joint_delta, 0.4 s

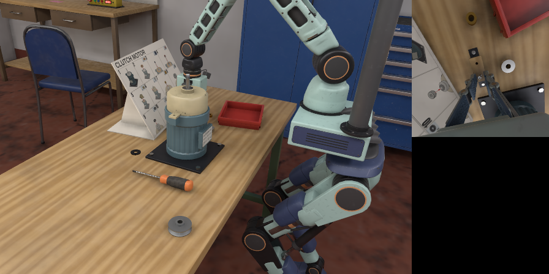R joints -19 38 -18 110 20 34 79, 490 35 30, 0 0 -100, -100 2 0, 22. Torso joints 265. Base. Camera -41 1136 606, 35 -82 -46, -91 -41 4

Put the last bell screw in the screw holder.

R498494497501497506502502 B500500500
